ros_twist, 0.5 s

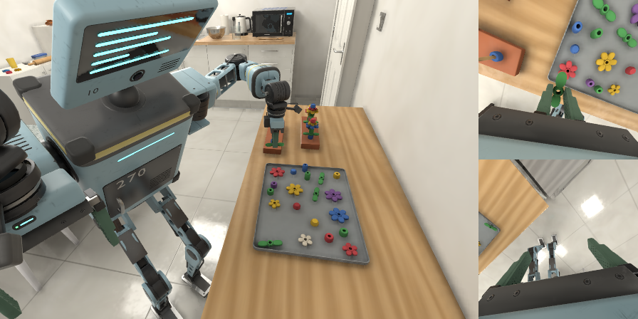R 420 -269 1144, 0 0 -100, 0 -100 0, 110. L 279 457 918, 0 -1 -100, 63 -78 1, 21. Base. Camera 712 -247 1429, -54 61 -58, 77 64 -5

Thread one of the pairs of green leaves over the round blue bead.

right_twist: {linear: {x: 0.000, y: 0.000, z: 0.000}, angular: {x: 0.00, y: 0.00, z: 0.00}}
right_gripper: {position: 0.110}
left_twist: {linear: {x: -0.124, y: 0.178, z: 0.068}, angular: {x: 0.01, y: 0.00, z: -0.31}}
left_gripper: {position: 0.019}
cmd_vel: {linear: {x: 0.000, y: 0.000}, angular: {z: 0.000}}
